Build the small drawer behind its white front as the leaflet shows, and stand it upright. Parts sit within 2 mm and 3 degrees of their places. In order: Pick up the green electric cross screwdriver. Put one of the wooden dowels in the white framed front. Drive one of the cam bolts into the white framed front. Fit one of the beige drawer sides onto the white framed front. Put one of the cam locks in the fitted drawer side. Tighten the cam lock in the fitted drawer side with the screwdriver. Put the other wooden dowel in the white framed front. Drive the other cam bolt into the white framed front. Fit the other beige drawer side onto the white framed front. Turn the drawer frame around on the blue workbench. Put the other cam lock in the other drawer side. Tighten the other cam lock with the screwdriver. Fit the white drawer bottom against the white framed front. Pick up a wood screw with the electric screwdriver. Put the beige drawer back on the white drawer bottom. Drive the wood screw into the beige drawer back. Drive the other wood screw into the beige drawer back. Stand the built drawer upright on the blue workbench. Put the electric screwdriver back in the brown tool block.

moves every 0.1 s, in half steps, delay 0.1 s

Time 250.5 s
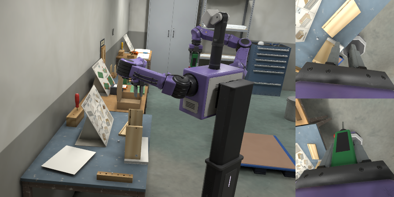C519 R592605773500600500600500501046e667564737 L493654699501600502587498549028e479587616

L410528454498448501500
L421536444500448500500
L429542436500448500500
L442554423500448500500
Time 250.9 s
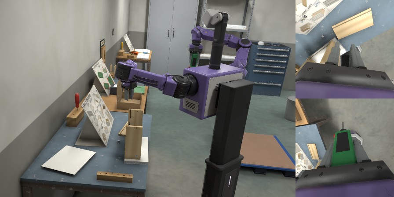C519 R593605773500600500600500501046e668564737 L478658692500600501570499572028e477590608

L453562414497448499500
L466570405497448499500
L473574401498448501500
L481582402500448500500
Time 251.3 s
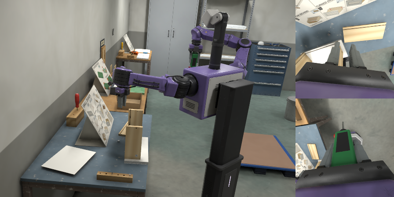C519 R593605773500600500600500501046e667564737 L470668679500600501546499589028e476595597

L486586409500448500500
L494598425499450498500
L502606441498450501500
L511618459498450501500
